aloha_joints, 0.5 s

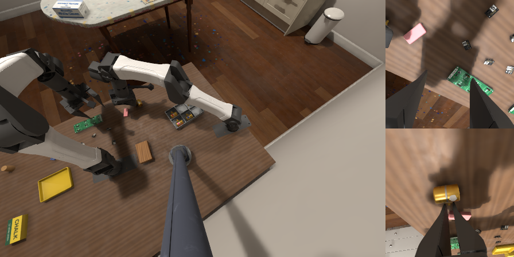R joints 56 66 24 78 78 -42, 349 142 28, -5 30 -95, -99 -17 0, 11. L joints -5 8 103 71 89 27, 321 298 92, -3 -2 -100, -53 85 0, 75. Camera -108 -20 619, 34 -13 -93, -35 -94 0
[-0.082, 0.138, 1.798, 1.237, 1.554, 0.474, 1.00, 0.980, 1.145, 0.417, 1.355, 1.361, -0.737, 0.15]

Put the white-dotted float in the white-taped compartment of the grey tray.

[-0.082, 0.138, 1.798, 1.237, 1.554, 0.474, 1.00, 0.977, 0.816, 0.837, 1.242, 1.360, -0.765, 0.12]
